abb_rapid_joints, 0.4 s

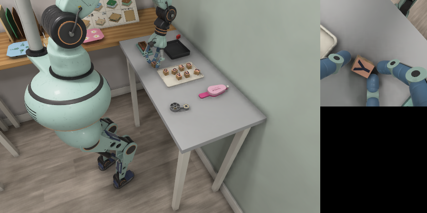R joints 7 37 113 2 42 -91, 346 -42 822, -33 4 -94, 13 99 0, 31, tips 0 -43 147, 11 7 146, -13 6 147. Torso joints 277. Base. Camera -283 -737 1469, 48 49 -73, 71 -70 1
MoveAbsJ [6.6,36.6,113.0,1.8,42.0,-90.8], vmax, fine, tool0;
g_MoveTo 31.4;
Set_thumb [0.0,-43.4,146.7];
Set_index [11.5,7.3,146.1];
Set_middle [-12.8,5.9,146.6];
Set_torso [276.5];
Set_base [0.0,0.0,0.0];

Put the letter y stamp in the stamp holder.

MoveAbsJ [6.4,28.7,129.1,2.9,14.5,-89.6], vmax, fine, tool0;
g_MoveTo 31.1;
Set_thumb [0.0,-43.2,146.6];
Set_index [11.5,7.2,146.1];
Set_middle [-12.5,6.0,146.6];
Set_base [0.0,0.1,0.0];
